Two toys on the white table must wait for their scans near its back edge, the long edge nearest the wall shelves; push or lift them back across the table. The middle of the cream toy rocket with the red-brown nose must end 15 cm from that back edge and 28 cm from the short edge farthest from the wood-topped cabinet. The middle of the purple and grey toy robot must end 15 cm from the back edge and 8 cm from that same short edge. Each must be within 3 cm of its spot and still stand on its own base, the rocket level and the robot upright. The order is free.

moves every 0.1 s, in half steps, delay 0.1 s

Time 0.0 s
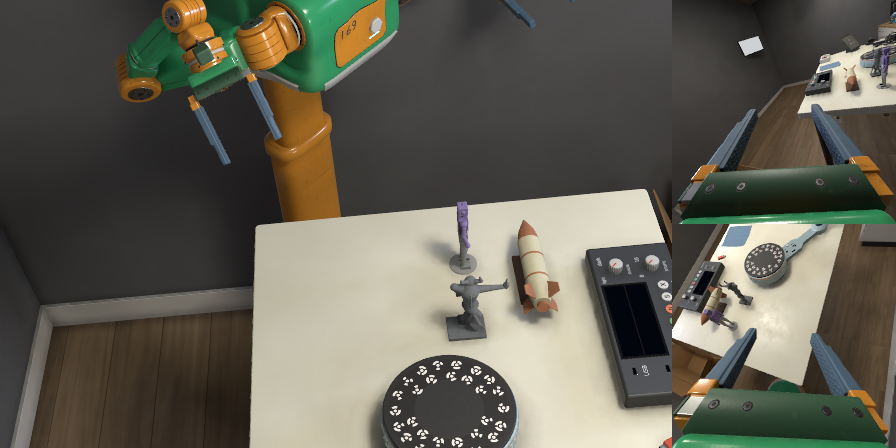C547 R437770547537574444407526472080e385764594 L570787651545507411413527458080e495800700

hold
L503500494
L506500485502502502500
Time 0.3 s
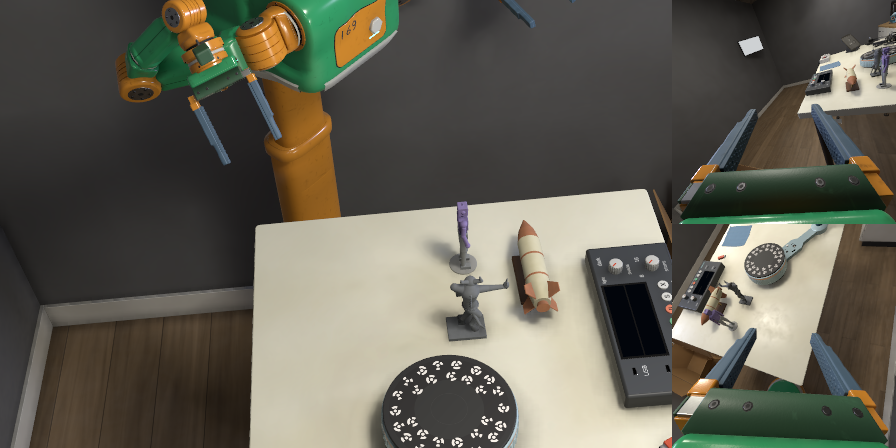C547 R437770547537574444407526472080e385764594 L570787651545507411413527458080e495800700

L513498467505502505500
L519496450507504505497
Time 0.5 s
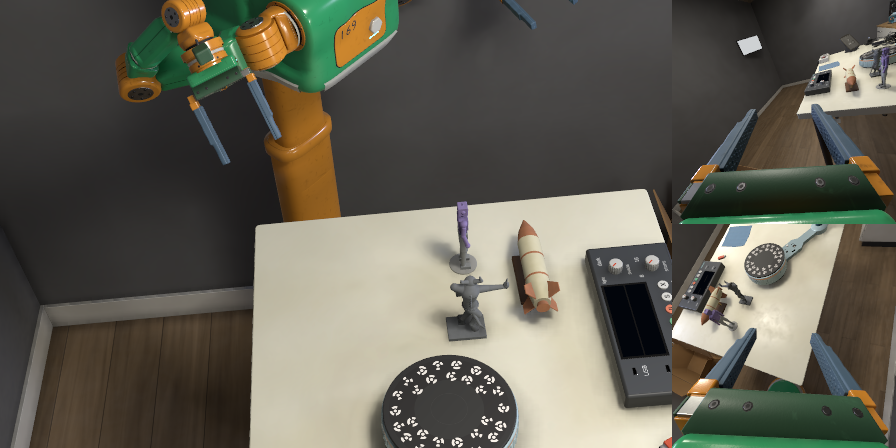C547 R437770547537574444407526472080e385764594 L571787648544509411412526459080e497800700

R502502498 L522496426511506508500
L527496407515506510496
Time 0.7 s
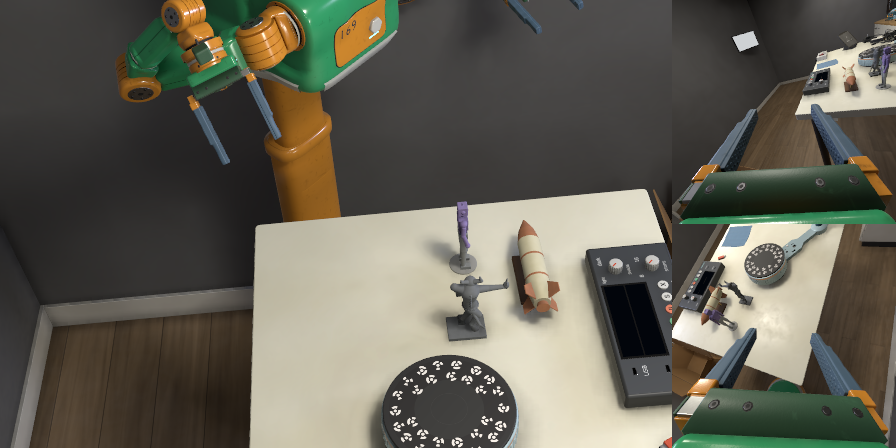C547 R437770547537574444407526472080e385764594 L573786641542513410411525462077e502799702

L521496394515506512500
L509498386515508512500
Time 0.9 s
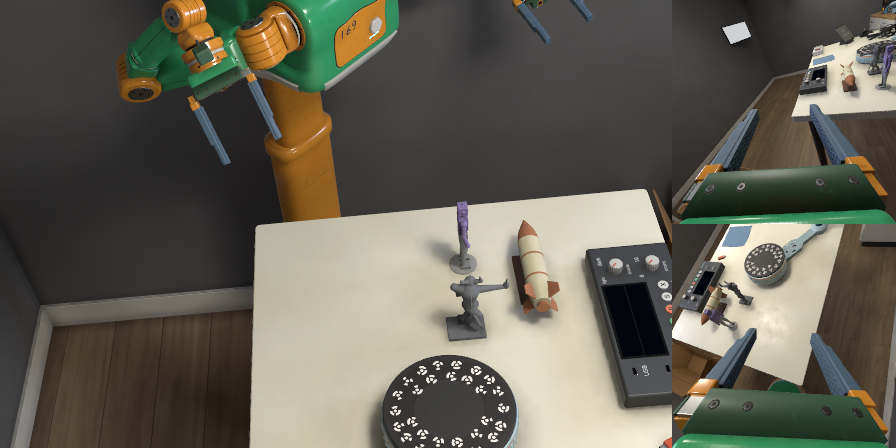C547 R437770547537574444407526472080e385764594 L576786629539520410409523466075e512796703

L496502382516508512500
L484504383516508512497
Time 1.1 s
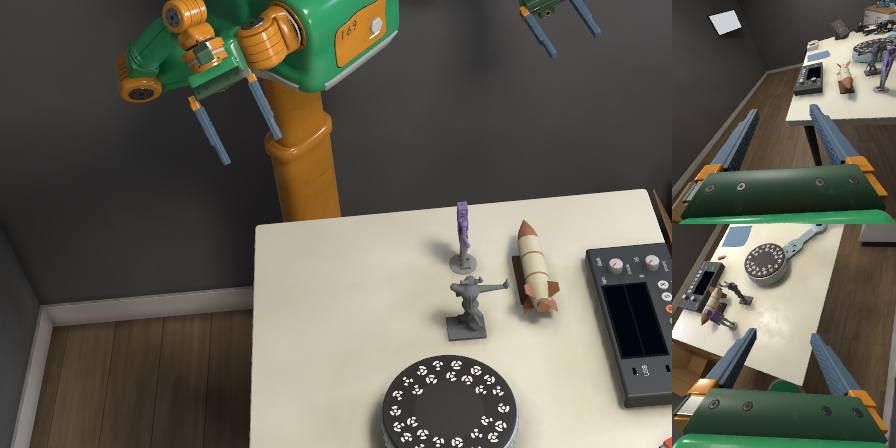C547 R437770547537574444407526472080e385764594 L576786617535527410407520470075e522792702

L471506387515508512500e590474450
L460510392515508510500e574490427
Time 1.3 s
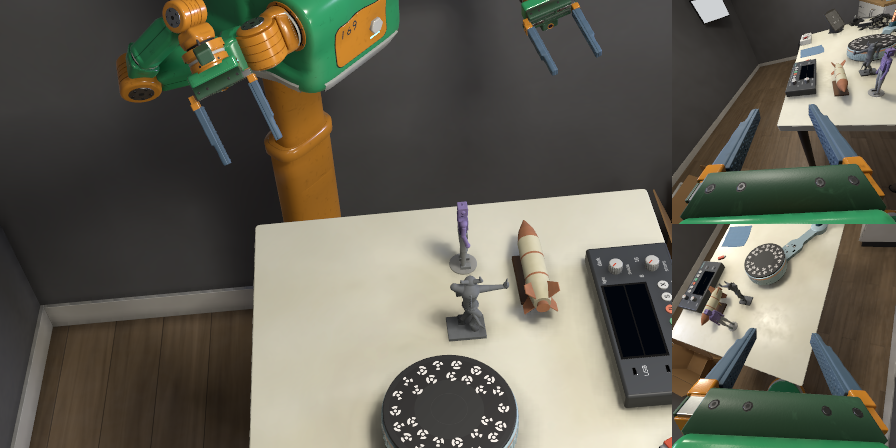C547 R437770547537574444407525472080e385764594 L573787602530535412405517474072e532789697

L450512396515508510500e559504407
L441512399515510512497e543512393
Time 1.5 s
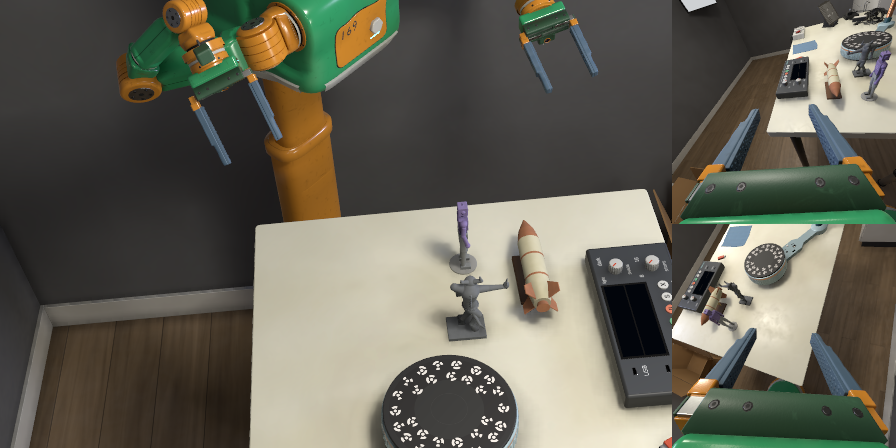C547 R437770547537574444407525472080e385764594 L569788594528540413404515477072e538789688

L430514404515510512500
L419514410515510510500
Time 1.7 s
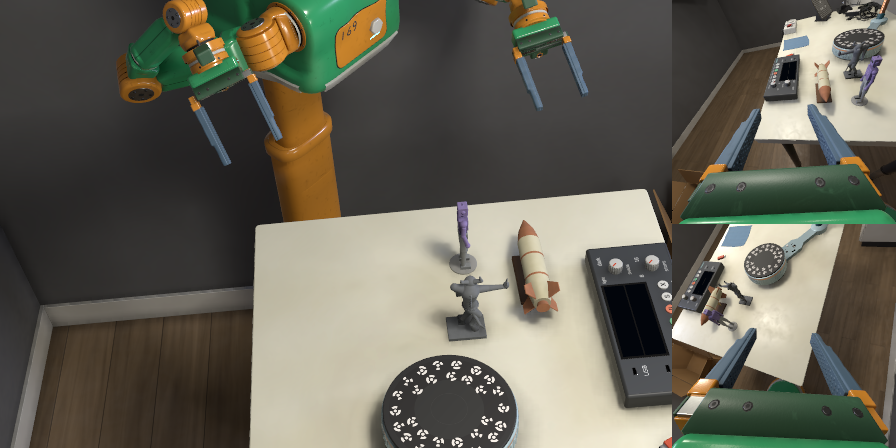C547 R437770547537574444407525473080e385764594 L560790581522547415402512481069e541791676

L410516419515508510500
L405516427513508510497
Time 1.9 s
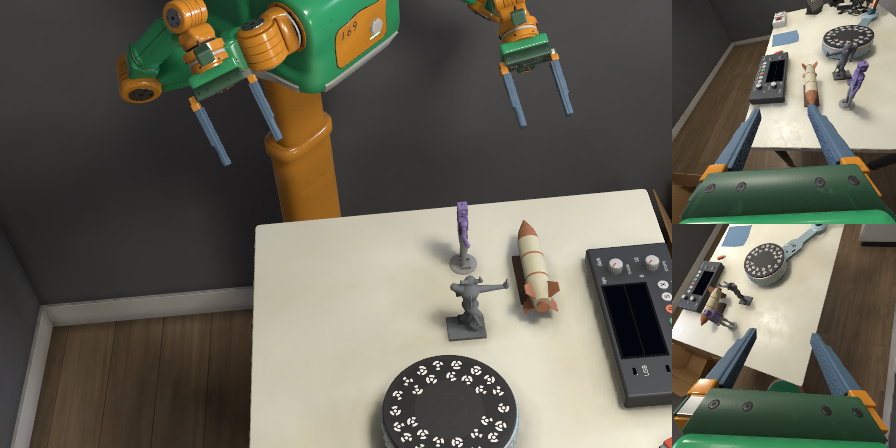C547 R437770547537574444407525473080e385764594 L554792574519551416402510483069e542792665

L400518436511508510500
L397520444511508510500
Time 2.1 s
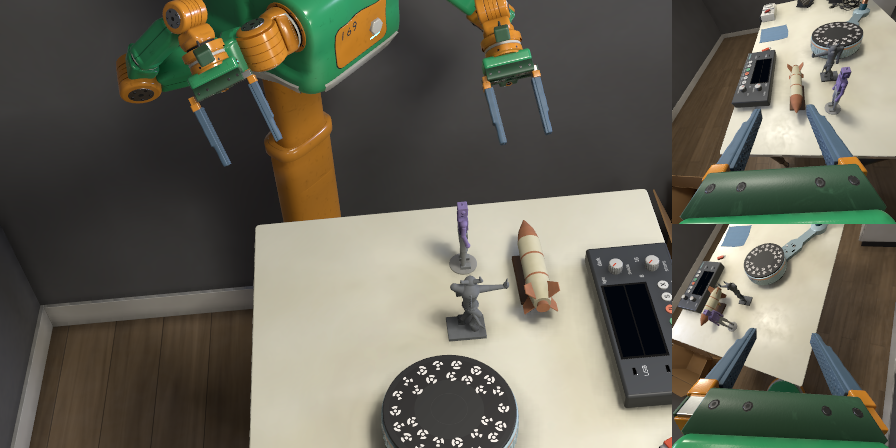C547 R437770547537574444407525473080e385764594 L544794567515556418401507486066e539792655

L401520454511508510500
L410518464511508510500
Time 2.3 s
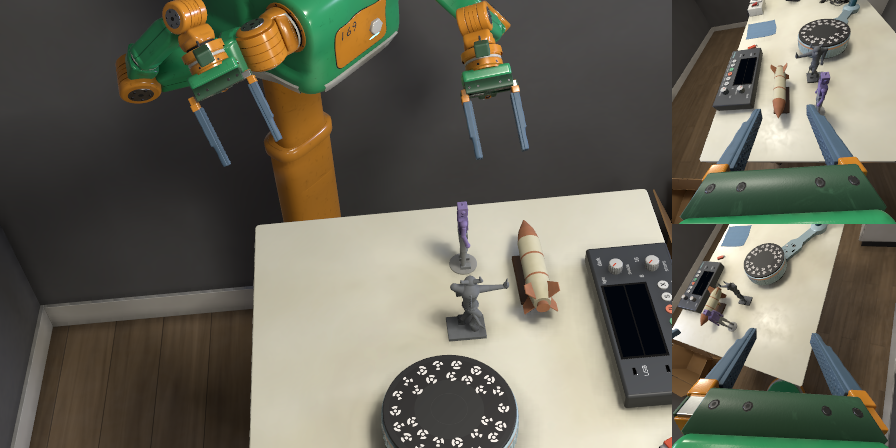C547 R437770547537574444407525473080e385764594 L533796561512560421401504488066e536792647

L423514473507506507500
L438510481505504507500
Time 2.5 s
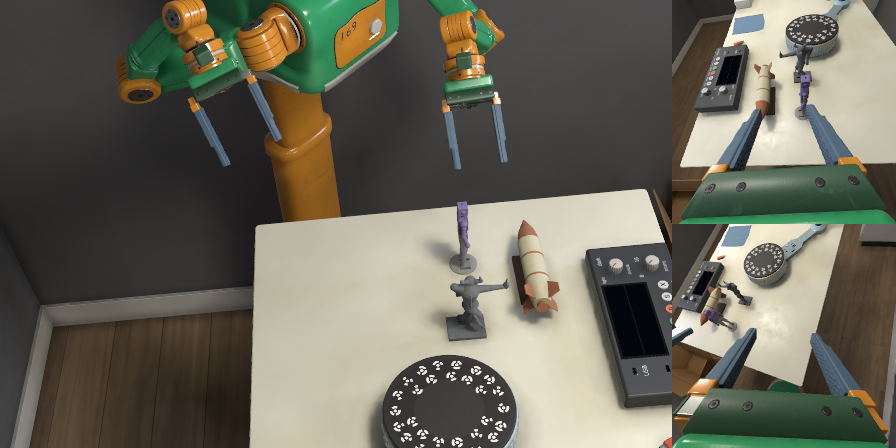C547 R437770547537574444407525473080e385764594 L525798558509562422400502490066e533792642

L455508488503504505500
L471504492
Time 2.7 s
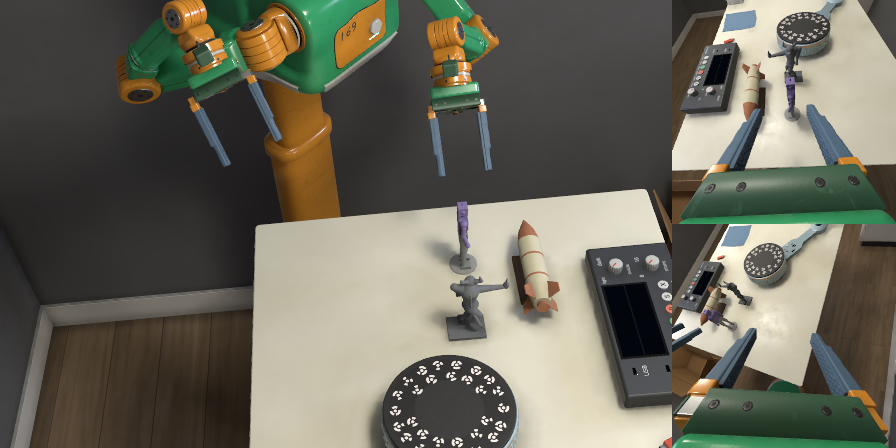C547 R437770547537574444407525473080e385764594 L520799556507564423400501491066e531792639

L484502498502502502500
hold
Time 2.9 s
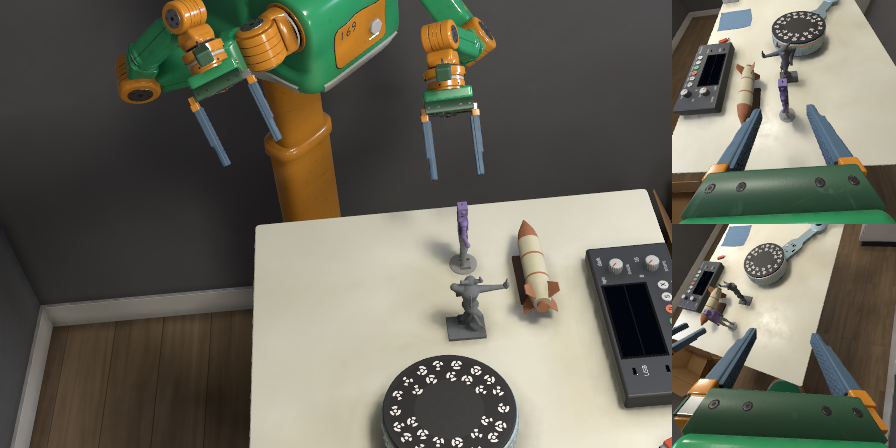C547 R437770547537574444407525472080e385764594 L518799555506564424400500492066e530792638

hold
hold
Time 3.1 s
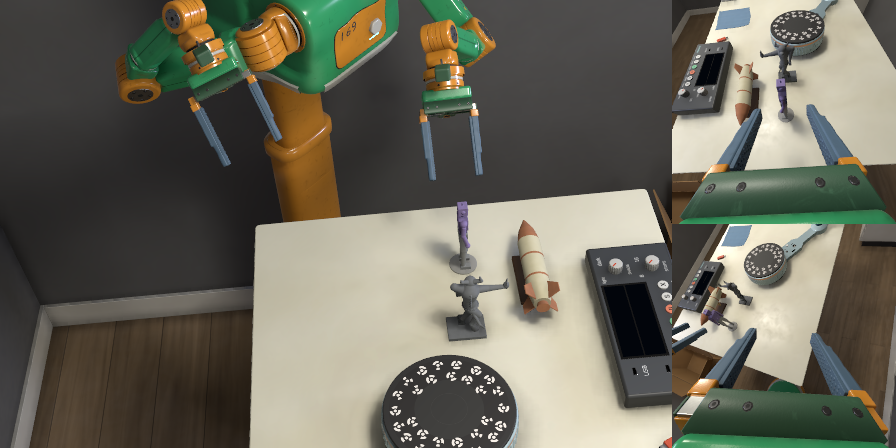C547 R437770547537574444407526472080e385764594 L518799555506564424400500492066e530792638

hold
L499500504
L499500506
hold
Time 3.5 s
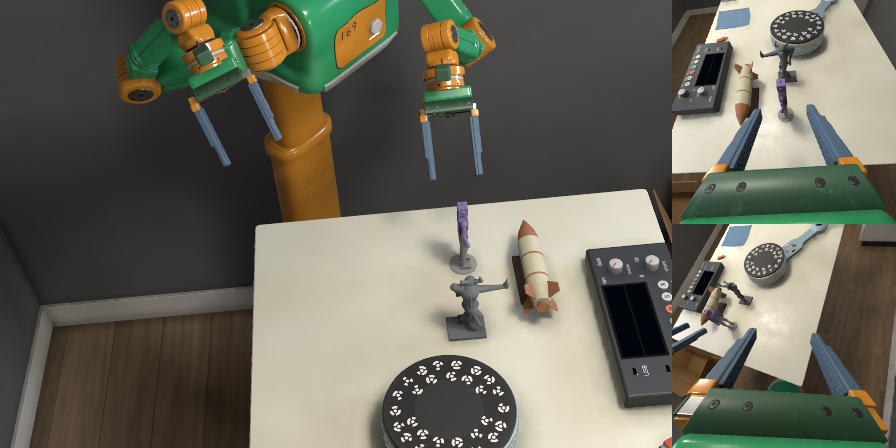C547 R437770547537574444407526472080e385764594 L518799555506564424400500492066e530792638

hold
L500500502500500500497
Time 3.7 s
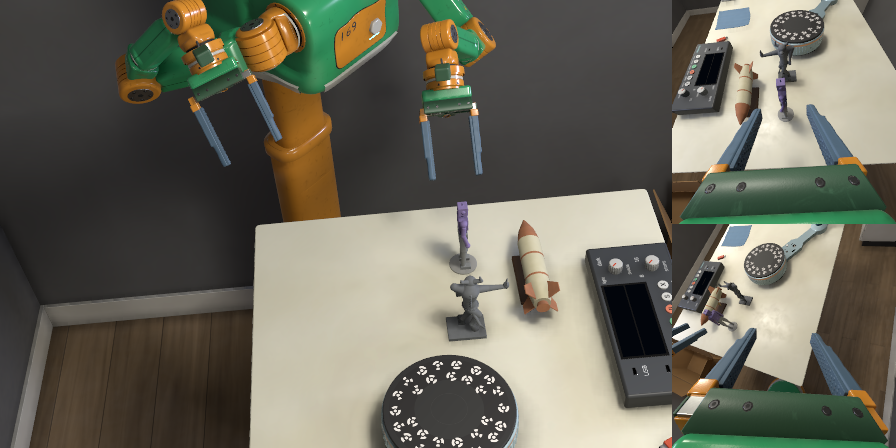C547 R437770547537574444407526472080e385764594 L518799556506564424400500492066e530792638

L501504496
L502510488500498500494
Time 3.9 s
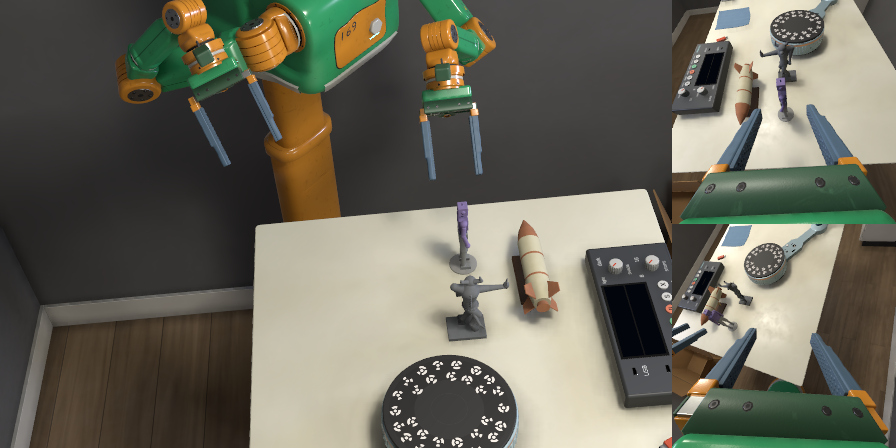C547 R437770547537574444407526472080e385764594 L518799556506565424400500492063e530792638

L503520476
L505530464498496500493
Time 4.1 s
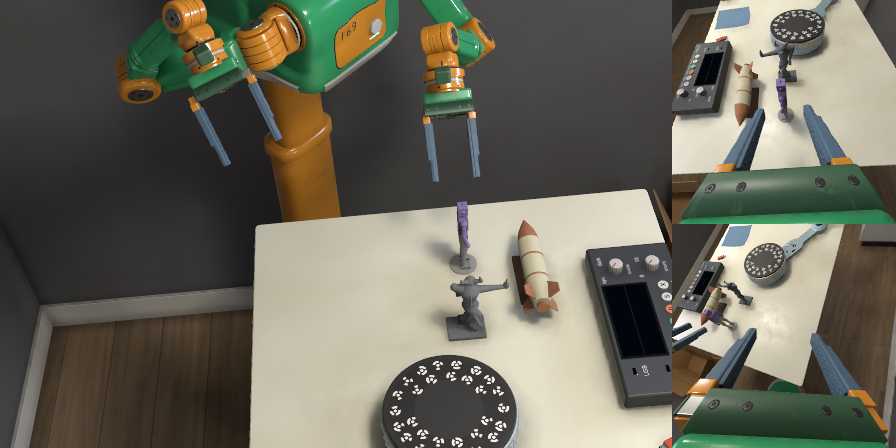C547 R437770547537574444407526472080e385764594 L518801554506565424400500491056e529792637

L505540452498496500500e498488486
L505544448500496500495e499482480
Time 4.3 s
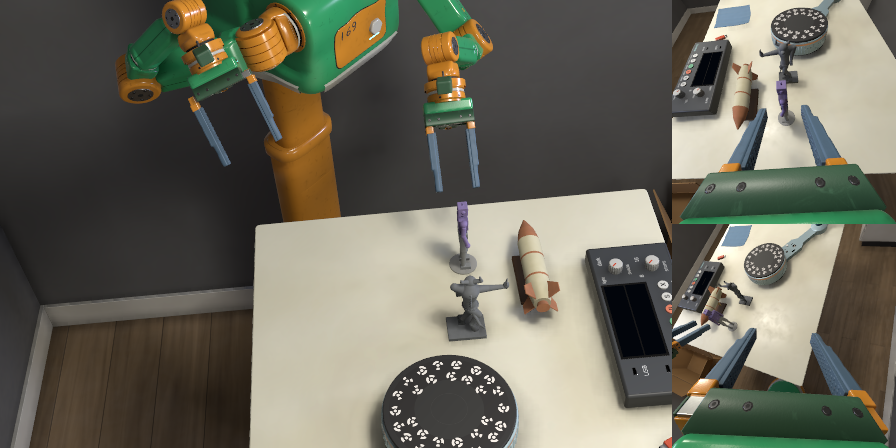C547 R437770547537574444407526472080e385764594 L519805549507564424400500490049e528791636

L506542452
L506536458498500500500
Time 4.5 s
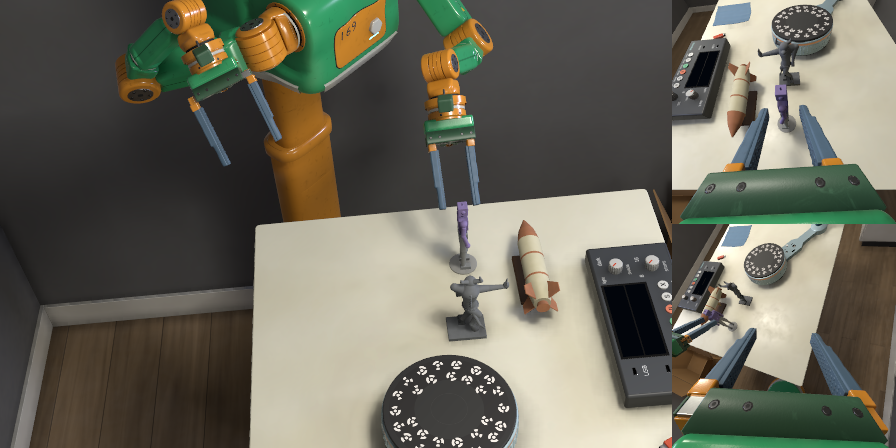C547 R437770547537574444407526473080e385764594 L519809543508565424401500489044e527790633

L505530466e490488483
L504524474e496484483
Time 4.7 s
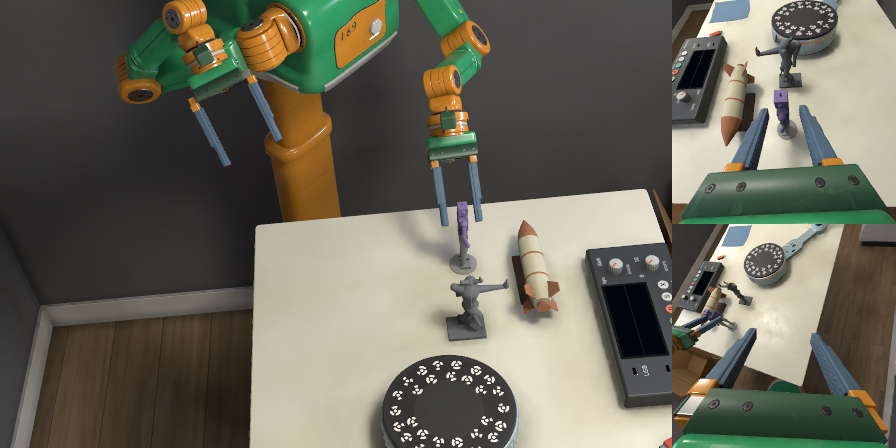C547 R437770547537574444407525473080e385764594 L520813538508565424401500489044e526789631

L502516482e500484486
L501510490e501488490
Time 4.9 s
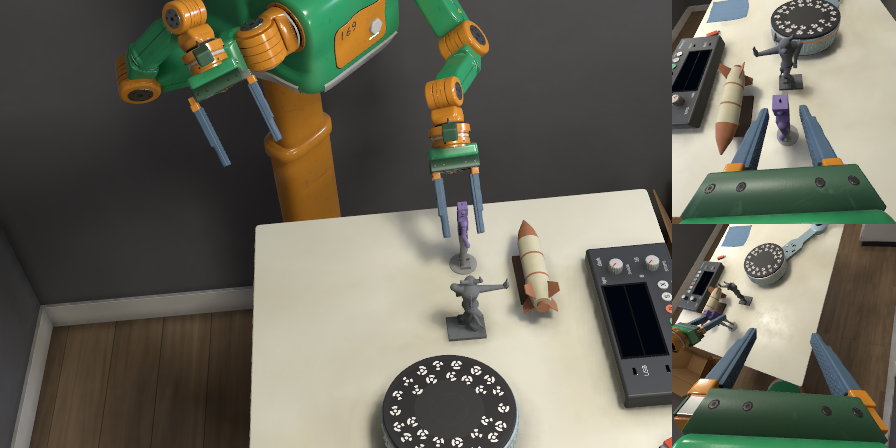C547 R437770547537574444407526472080e385764594 L520816536508565424401500489044e526787630

L501504496
hold
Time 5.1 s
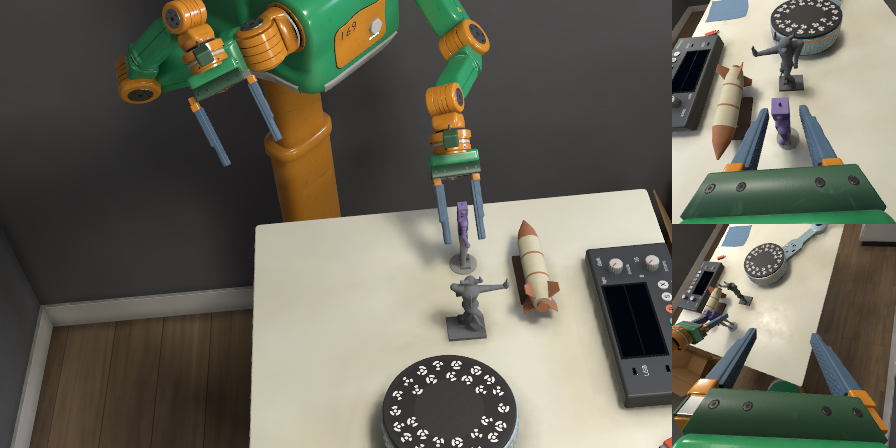C547 R437770547537574444407526472080e385764594 L521817534508564424401500489044e526786629

hold
L501498504500500500468
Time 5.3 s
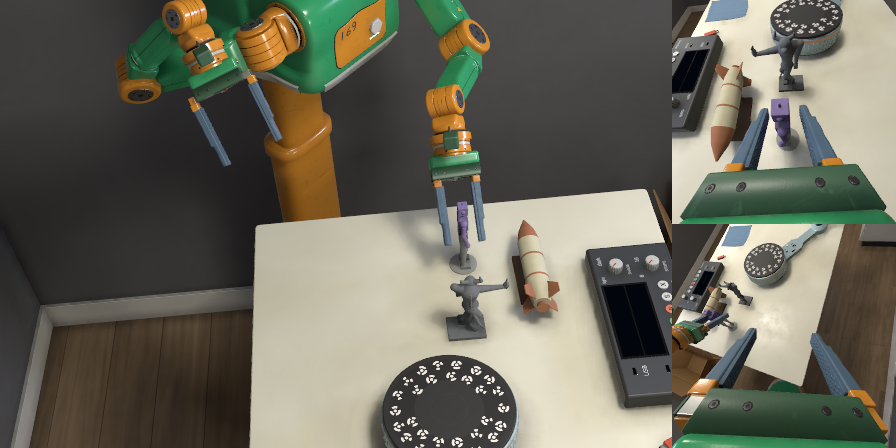C547 R437770547537574444407526472080e385764594 L520817534508564424401500489044e526786629

hold
hold
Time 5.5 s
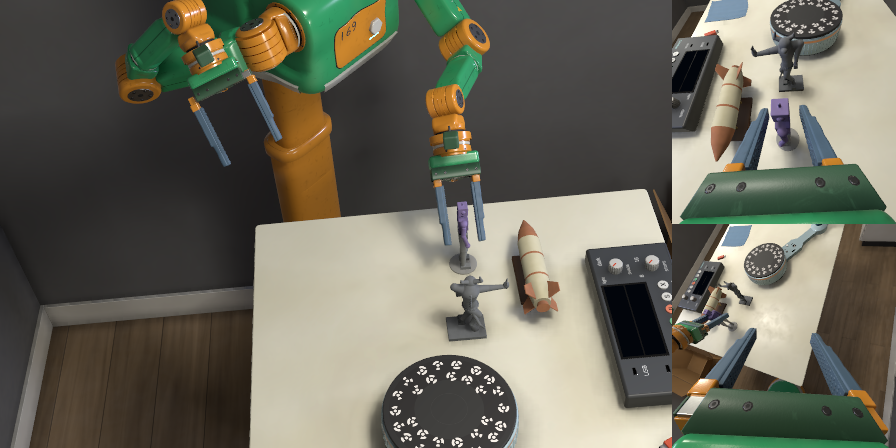C547 R437770547537574444407526472080e385764594 L521817534508564424401500489034e526786629

hold
L500498502
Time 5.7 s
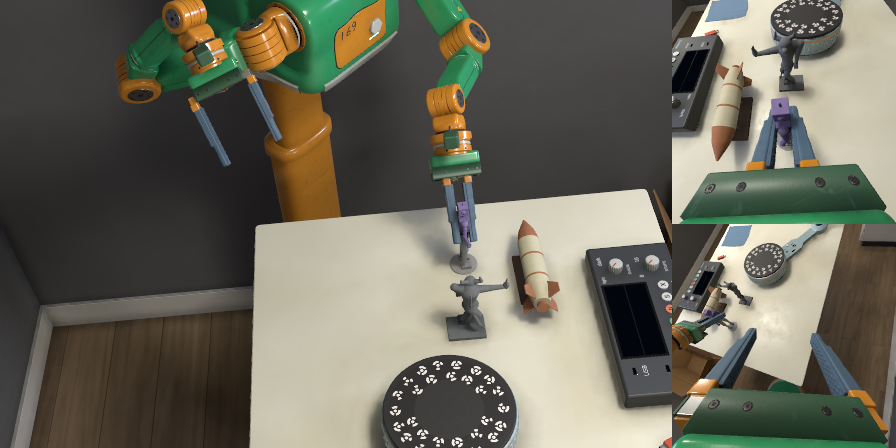C547 R437770547537574444407526472080e385764594 L521817534508564424401500489015e526786629

L500490502
L500480502500500500496
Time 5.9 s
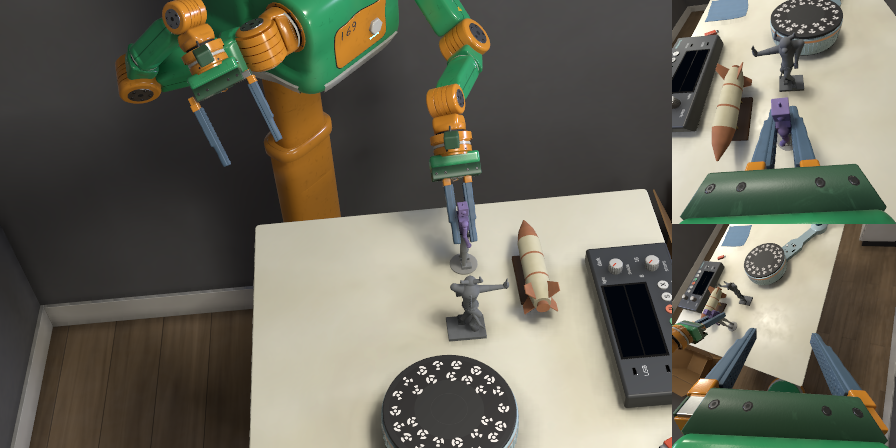C547 R437770547537574444407526472080e385764594 L521816534508564424401500489015e526786629

L499468504
L499462504
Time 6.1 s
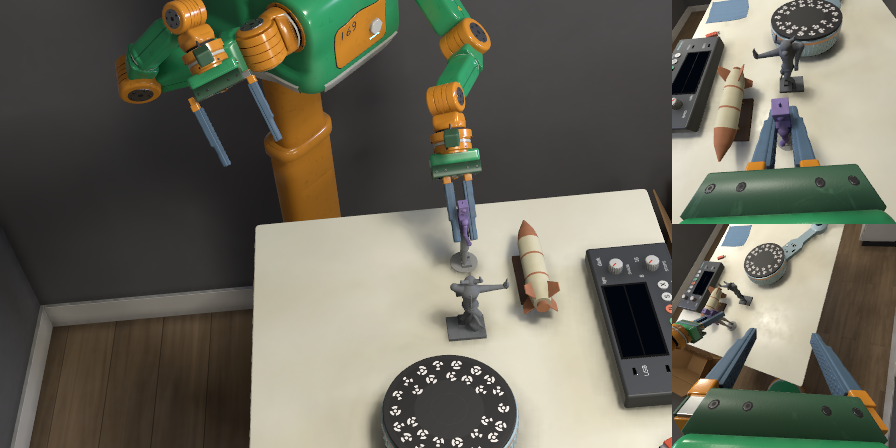C547 R437770547537574444407526472080e385764594 L521814534508565424401500489015e527785629

L499466504
L500476502
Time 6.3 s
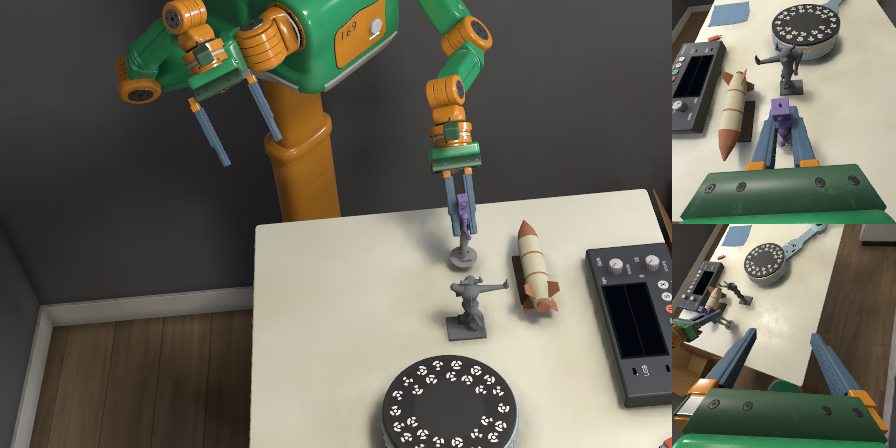C547 R437770547537574444407526472080e385764594 L521810534508565424401500489015e528783628

L500488502
hold
